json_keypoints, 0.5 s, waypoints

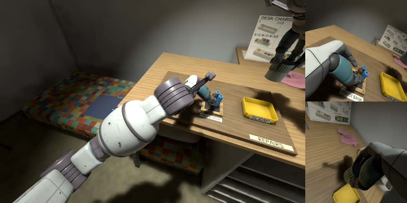R 638 -549 210, -1 1 -100, 9 -100 -1, 48, tips 21 24 153, 31 92 155, 6 93 154. L 622 -290 99, 0 -82 -57, -100 -1 1, 16, tips 21 -33 154, 23 -84 155, 9 -54 93. Base. Camera 259 -11 435, 72 -9 -69, -12 -99 0
{"right": {"points": [638.8, -549.6, 330.0, 634.8, -515.0, 210.2, 640.7, -582.5, 209.7], "thumb": [20.6, 24.1, 153.2], "index": [30.8, 91.8, 154.7], "middle": [5.7, 92.8, 154.4]}, "left": {"points": [622.1, -191.7, 168.1, 604.5, -290.0, 99.2, 640.3, -289.7, 99.0], "thumb": [21.3, -32.7, 153.5], "index": [22.7, -83.6, 155.0], "middle": [8.5, -54.2, 92.9]}, "base": [0.0, 0.0, 0.000]}

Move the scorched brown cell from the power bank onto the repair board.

{"right": {"points": [638.4, -549.0, 330.3, 635.1, -521.9, 210.4, 639.9, -574.9, 210.1], "thumb": [23.9, 53.2, 146.2], "index": [29.0, 73.7, 150.6], "middle": [6.3, 83.0, 151.9]}, "left": {"points": [621.5, -204.0, 158.8, 611.5, -302.5, 90.0, 633.1, -302.1, 89.8], "thumb": [21.5, -42.8, 153.6], "index": [24.3, -73.7, 155.1], "middle": [8.5, -54.2, 93.6]}, "base": [0.1, 0.1, 0.000]}
